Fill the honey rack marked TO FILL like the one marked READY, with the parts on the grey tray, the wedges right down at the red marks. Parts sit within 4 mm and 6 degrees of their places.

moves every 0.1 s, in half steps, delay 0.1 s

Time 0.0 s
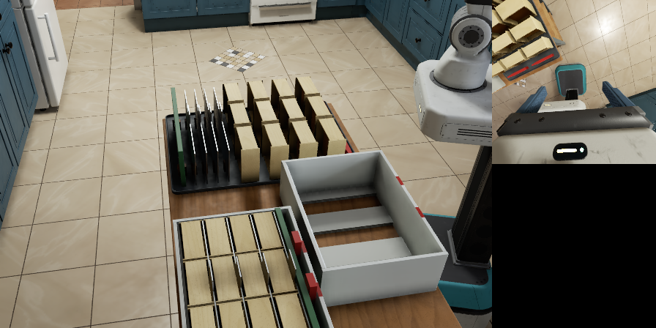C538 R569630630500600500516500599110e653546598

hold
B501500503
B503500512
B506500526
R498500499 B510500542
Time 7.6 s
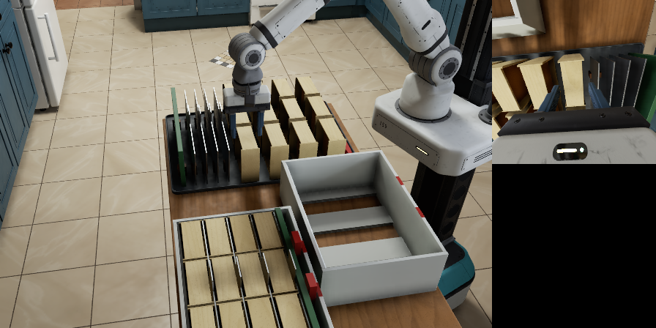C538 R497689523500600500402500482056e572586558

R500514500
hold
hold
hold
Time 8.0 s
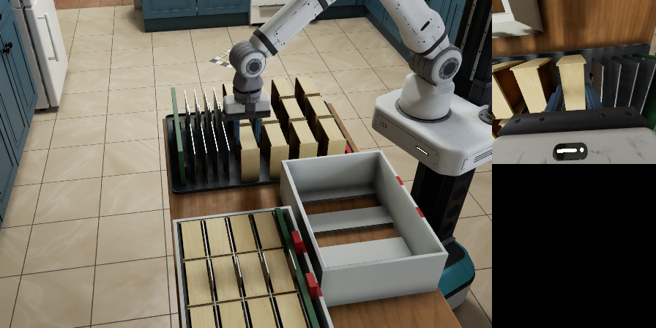C538 R497693523500600500402500482039e570587558

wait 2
R502480501
R502454501
R500424500
R500402500
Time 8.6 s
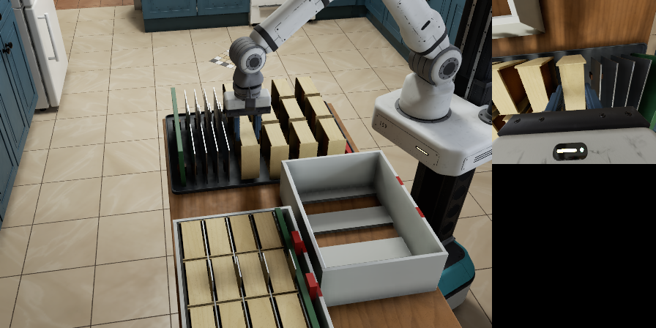C538 R497689523500600500402500482039e572586558

R504396498
R510400492
R526418471
R544440449
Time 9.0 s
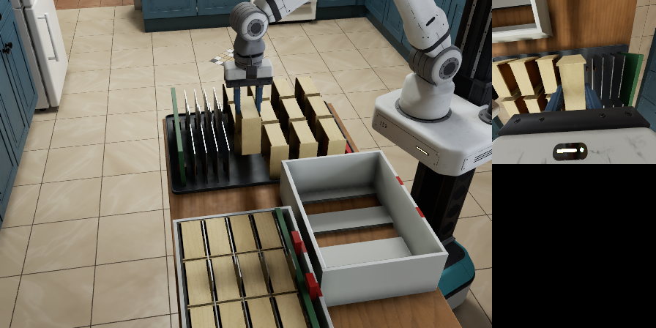C538 R498667523500600500402500482039e579580561

R558464432
R569480422
R572496420
R572502417
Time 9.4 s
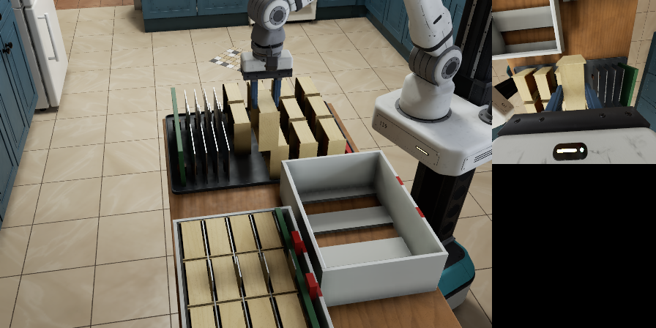C538 R510658509500600501402500482039e587577558

R572506417
R570508420
R560506433
R545504450
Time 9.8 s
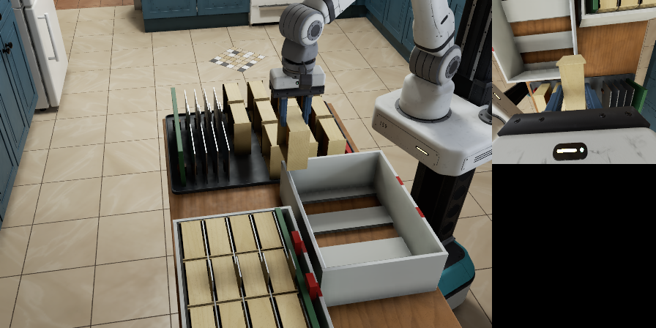C538 R526659491500600501402500482039e593576552

R527502469
R512502484
R503500495
hold
